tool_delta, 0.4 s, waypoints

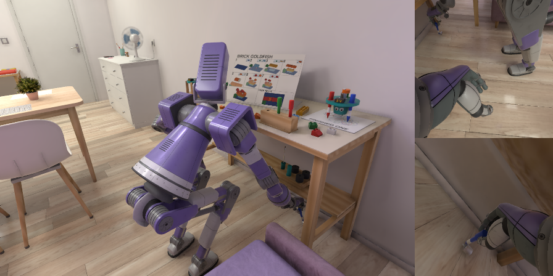R 518 1051 1101, 38 92 1, 67 -29 68, 11, tips 16 34 124, 24 60 124, 7 60 125, -10 43 56. L -143 901 1306, -56 81 -17, -75 -41 52, 40, tips 15 -19 124, 24 -74 126, 6 -74 125, -10 -40 66. Base. Camera 1168, -2 43 90, 100 6 0

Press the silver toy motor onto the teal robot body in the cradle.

R492502503502498495489t501516495i499492497m499492496r500500500 L500500500500500500499t500500500m500500500r500500500
